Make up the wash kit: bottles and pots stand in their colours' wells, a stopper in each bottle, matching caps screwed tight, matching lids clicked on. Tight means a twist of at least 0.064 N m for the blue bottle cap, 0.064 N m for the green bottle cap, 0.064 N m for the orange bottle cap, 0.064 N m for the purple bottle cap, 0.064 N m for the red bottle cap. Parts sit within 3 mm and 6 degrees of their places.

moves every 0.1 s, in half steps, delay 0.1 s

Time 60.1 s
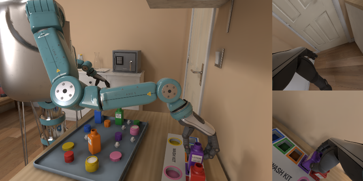C516 R545578359500600500597500475033t515522624i521569626m504570625e449535367 L426591571500600500407500462096t515512623i521394624m504394625e334522562

R500512500
R500510500
R500510500
R500512500
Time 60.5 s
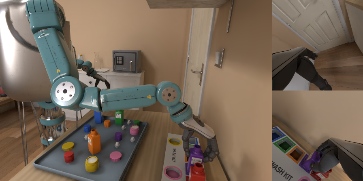C516 R545580359500600500597500475033t515522624i521569626m504570625e449535367 L426591571500600500407500462096t515512623i521394624m504394625e334522562

R500512500
R500512500
R500512500
R500512500
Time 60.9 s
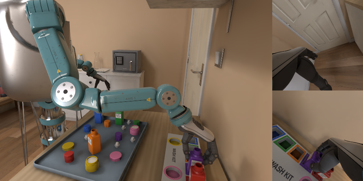C516 R545583359500600500597500475033t515522624i521569626m504570625e449536368 L426591571500600500407500462096t515512623i521394624m504394625e334522562

R500512500
R500510502
R500506502
hold
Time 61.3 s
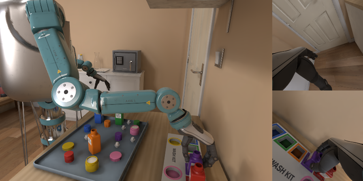C516 R545585359500600500597500475033t515522624i521569626m504570625e449536368 L426591571500600500407500462096t515512623i521394624m504394625e334522562

R500504500
hold
Rt501515497i500490498m501495499
Rt500505499i500497499m500498499
R500502500t500499500i500501500m500501500
Rt500499500i500501500
R500500500t500499500i500502500m500502500
R500498500t500498500i500502500m500503500
R500492500t500495500i500507500m500506500
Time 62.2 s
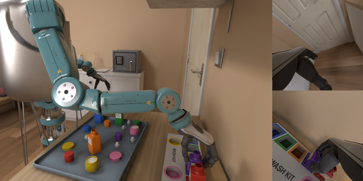C516 R545585359500600500597500475038t515519624i521572626m504572625e449536368 L426591571500600500407500462096t515512623i521394624m504394625e334522562

R500474500t500490500i500511500m500511500
R498452500500498500500t500493500m500509500
R494434501500486500500
R484426504500470500500
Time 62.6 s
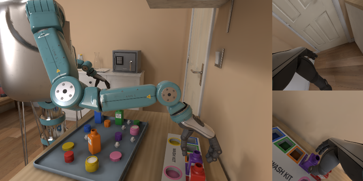C516 R544576359500600500598500479056t514511624i521582626m504583625e449534365 L426591571500600500407500462096t515512623i521394624m504394625e334522562

R463438512500452500500
R442456521500440500500
R429474523500436502500e448490457
R423486527500434502500e447492465
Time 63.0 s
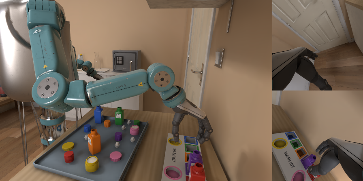C516 R534565362500600499598500518057t515511624i521583626m504583625e440531355 L426591571500600500407500462096t515512623i521394624m504394625e334522562

R415494530502434502500
R407494531502434500500
R396496534502436500500
R388498537502440502500
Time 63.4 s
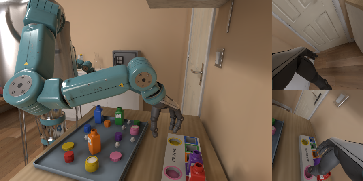C516 R514564369501600500579500561057t515511624i521583626m504583625e427530349 L426591571500600500407500462096t515512623i521394624m504394625e334522562

R382498541500450502500
R377496543500462502500
R375496542502480502500
R375498542e386506531
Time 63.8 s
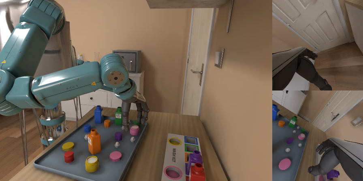C516 R489563378501600499559500581057t515511624i521583626m504583625e408529349 L426591571500600500407500462096t515512623i521394624m504394625e334522562

R377500543502510502500e373506550
R382504541500522502500
R396518534500528502500
R417532526500530500500
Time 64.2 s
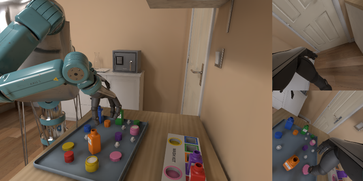C516 R464564386500600499569500573057t515511624i521583626m504583625e380529362 L426591571500600500407500462096t515512623i521394624m504394625e334522562

R450540517502524500500
R477540510502516502500
R494532503500508502500
R498518500
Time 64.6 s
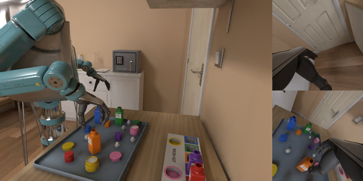C516 R457572388500600500578500563057t515511624i521583626m504583625e370528373 L426591571500600500407500462096t515512623i521394624m504394625e334522562

R500506500
hold
hold
hold
R500518500500498500500t501506500i500495500m500495500e501496494
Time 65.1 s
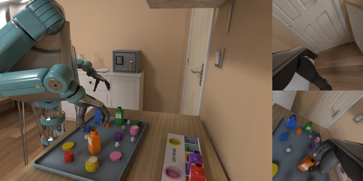C516 R457573388500600500578500563057t515511624i521583626m504583625e370528373 L426591571500600500407500462096t515512623i521394624m504394625e334522562

R500536500e500492484
R500544500500498500500t500506500i500495500m500495500e501494486
R502542500t500504500i500495500m500495500e503496488
R500536500t500504500i500494500m500495500e503494488
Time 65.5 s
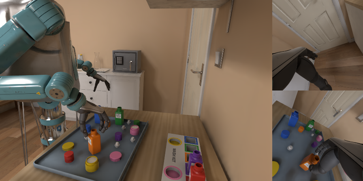C516 R457581388500600500577500564045t515517624i521577626m504577625e370527371 L426591571500600500407500462096t515512623i521394624m504394625e334522562

R498528500t500504500i500494500m500495500e501492486
Rt500504500i500494500m500495500
R500504500t500504500i500494500m500495500
Rt500499500i500499500m500495500
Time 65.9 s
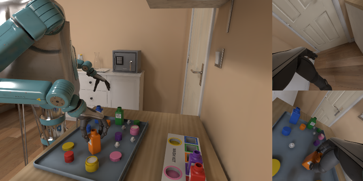C516 R457584388500600500577500564036t515520625i521571626m504571626e370526369 L426591571500600500407500462096t515512623i521394624m504394625e334522562

R500496500t500504499i500496499m500499499
R502478500500494500500t501512498i500492498m501498499
R510456499500488500500t501521495i500488497m501496498
R535440493500478500500t502521495i499487497m500494498e547504450
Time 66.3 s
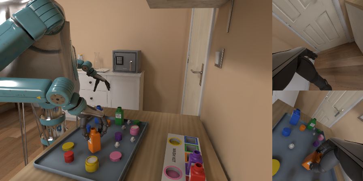C516 R458580388500600500574500567034t515521624i521569626m504570625e372525366 L426591571500600500407500462096t515512623i521394624m504394625e334522562

R563434488502470500500t502521495i499486496m500493498e585514434
R594444483502470500500t502520495e622518423
R617462479500476500500e643514429
R629478478e643510449
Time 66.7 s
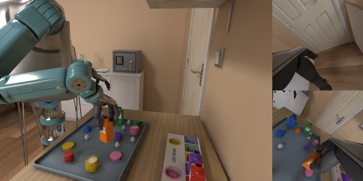C516 R476569385500600500559500581033t515522624i521569625m504570625e395528351 L426591571500600500407500462096t515512623i521394624m504394625e334522562

R631488476500500500500e631506470
R629494476500516500500
R629496476500532498500
R629498478498548498500
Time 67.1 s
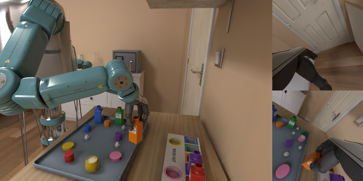C516 R504567380499600500567500574033t515522624i521569625m504570625e421529348 L426591571500600500407500462096t515512623i521394624m504394625e334522562

R623498478498560498500
R612498481500566498500
R602500484500568498500
R594504485498568498500e563520550
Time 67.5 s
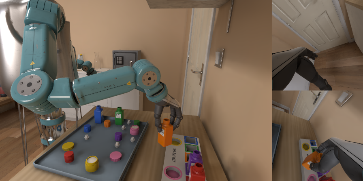C516 R528566376499600500593501538033t515522624i521569625m504570625e438530353 L426591571500600500407500462096t515512623i521394624m504394625e334522562

R590508486498568498500
R581520490500568498500
R569534491500564498500
R545544496498550498500
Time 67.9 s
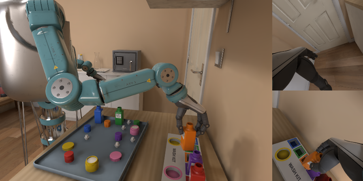C516 R546570373499600501600501490033t515522624i521569625m504570625e451533366 L426591571500600500407500462096t515512623i521394624m504394625e334522562

R522546500498534498500
R506534503498518498500
R502518502
hold
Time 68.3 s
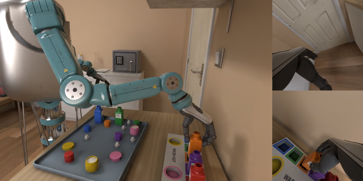C516 R549576373500600500597500474033t515522624i521569625m504570625e453536371 L426591571500600500407500462096t515512623i521394624m504394625e334522562

R498502502500500500500
R498500502
hold
hold
R500504502
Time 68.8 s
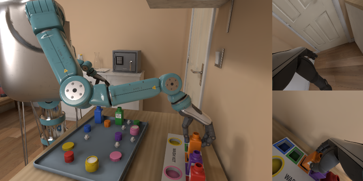C516 R548576373500600500597500474033t515522624i521569625m504570625e453536371 L426591571500600500407500462096t515512623i521394624m504394625e334522562

R500508502
R500510502
R500510500
R500512500
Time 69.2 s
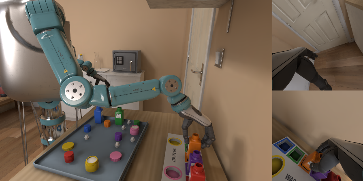C516 R548578373500600500597500474033t515522624i521569625m504570625e453536372 L426591571500600500407500462096t515512623i521394624m504394625e334522562

R500512500
R500512500
R500512500
R500512500
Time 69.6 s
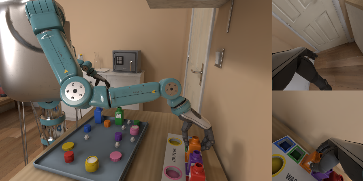C516 R548581373500600500597500474033t515522624i521569625m504570625e452536372 L426591571500600500407500462096t515512623i521394624m504394625e334522562

R500510502
R500510502
R500512500
R500512498
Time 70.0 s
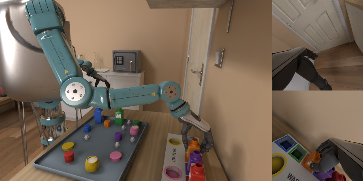C516 R548583373500600500597500474033t515522624i521569625m504570625e452537373 L426591571500600500407500462096t515512623i521394624m504394625e334522562

R500510500
R500506500t503520495
hold
hold
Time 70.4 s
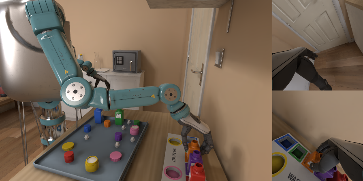C516 R548584373500600500597500474033t515522624i521569625m504570625e452537373 L426591571500600500407500462096t515512623i521394624m504394625e334522562

Rt501510498i500493498m500497499
R500502500t499500500i500499500m500499500
R500500500t500499500i500501500m500501500
Rt500499500i500502500m500502500
R500498500t500499500i500502500m500503500
R500494500t500498500i500503500m500503500
R500476500t500492500i500509500m500508500
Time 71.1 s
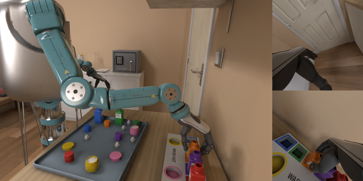C516 R548584373500600500597500474039t515519624i521572626m504573625e452537373 L426591571500600500407500462096t515512623i521394624m504394625e334522562

R498454500t500491500i500510500m500509500
R493430507i500508500
R482418518t500497500m500504500
R456432544
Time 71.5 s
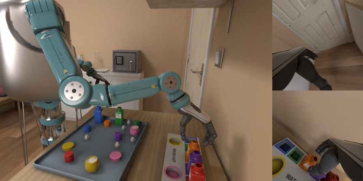C516 R547571375500600500597500474057t515511624i521582626m504582625e452536371 L426591571500600500407500462096t515512623i521394624m504394625e334522562

R431456570
R418478585
R413490590500498502500
R413496590
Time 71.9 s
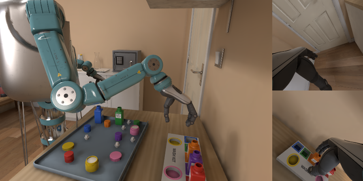C516 R531564391501600499597499475057t515511624i521583626m504583625e443542373 L426591571500600500407500462096t515512623i521394624m504394625e334522562

R413498590502498502500
R413498590
R413498590500498500500
R413498590
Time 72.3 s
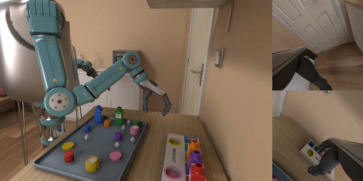C516 R512563410501600500597499476058t515511624i521583626m504583625e433547380 L426591571500600500407500462096t515512623i521394624m504394625e334522562

R413498590500498502500e466518537
R413496590e470516539
R413496588502498502500
R415500588
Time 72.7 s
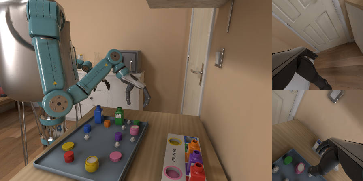C516 R493562428501600500597499477058t515511624i521583626m504583625e425551388 L426591571500600500407500462096t515512623i521394624m504394625e334522562

R418506585500498502500
R429518574
R444532559500498500500
R467542535e472500499
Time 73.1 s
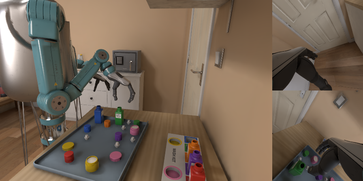C516 R478566444500600499597499478058t515511624i521583626m504583625e417552397 L426591571500600500407500462096t515512623i521394624m504394625e334522562

R485542515
R496530504
R500516502
R500506500
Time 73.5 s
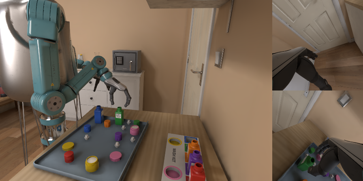C516 R476572446500600500598500478058t515511624i521583626m504583625e414552395 L426591571500600500407500462096t515512623i521394624m504394625e334522562

hold
hold
hold
R500518498500498500500t500506500i500495500m500495500
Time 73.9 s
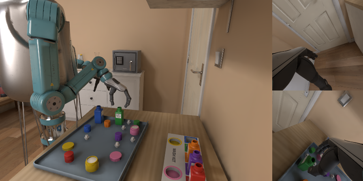C516 R476573446500600500598500478058t515511624i521583626m504583625e414552395 L426591571500600500407500462096t515512623i521394624m504394625e334522562

R500534498500496500500
R500544498t500506500i500495500m500495500
R502542500502498500500t500504500i500495500m500495500e506496476
R500536500t500504500i500494500m500495500e516496475
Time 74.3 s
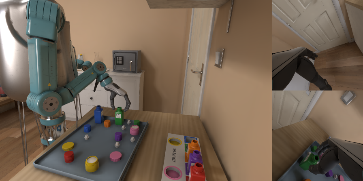C516 R476581446500600500598500480045t515517624i521577626m504577625e413552391 L426591571500600500407500462096t515512623i521394624m504394625e334522562

R500526500t500504500i500494500m500495500e516498481
R500514500t500504500i500494500m500495500e509498491
Rt500504500i500494500m500495500
Rt500499500i500499500m500495500
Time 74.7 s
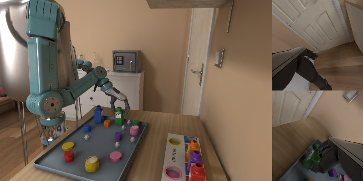C516 R476584445500600500598500480036t515520625i521570626m504571626e415551388 L426591571500600500407500462096t515512623i521394624m504394625e334522562

R500498500t500503499i500497499m500499499
R502480498t501512498i500493498m500498499
R507458495t502520496i499488497m500496498
R522442482t502521495i499487497m500494498
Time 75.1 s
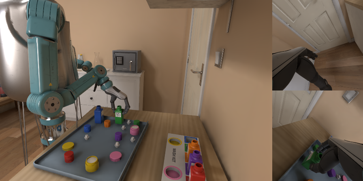C516 R477580445500600501598500481034t515521624i521569625m504570625e416551389 L426591571500600500407500462096t515512623i521394624m504394625e334522562

R543436468500502500500i499486496m500493498
R567446448e542498498
R585462432498502502500e548494484
R596476425e553488473
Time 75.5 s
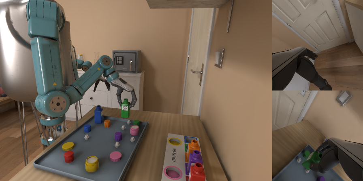C516 R490569435500600500598501479033t515522624i521569625m504569625e424551387 L426591571500600500407500462096t515512623i521394624m504394625e334522562

R600486423500504500500e553484467
R600494423500504498500
R598496421
R598496421
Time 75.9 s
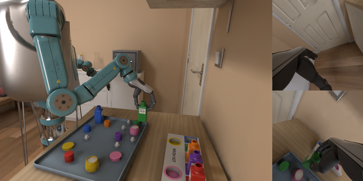C516 R511567419499600500597501478033t515522624i521569625m504569625e435547381 L426591571500600500407500462096t515512623i521394624m504394625e334522562

R600496423500502498500
R600496423500504498500
R598498423
R598500423498502500500
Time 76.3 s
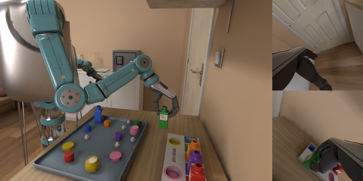C516 R532566402500600501597501476033t515522624i521569625m504569625e447541377 L426591571500600500407500462096t515512623i521394624m504394625e334522562

R596506425498502500500
R585520434500502498500
R565534448500502498500
R539542470
